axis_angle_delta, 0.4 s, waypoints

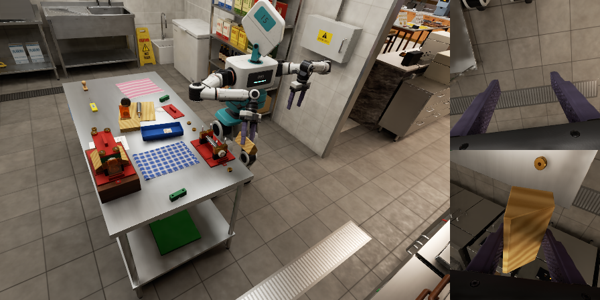R 494 -333 205, 47 -36 -80, 0 91 -41, 54. L 370 125 266, 0 0 -100, -1 100 0, 80. Base. Camera 1272 -1066 1005, -62 47 -63, 53 84 10

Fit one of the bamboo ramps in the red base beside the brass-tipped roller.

right position: 0.1 0.0 0.0; rotation: -0.52 0.81 -0.25 0.1; gripper: 4.4
left position: 0.2 0.0 -0.1; rotation: -0.23 0.95 0.19 0.1
base: -4.2 0.0 -0.2
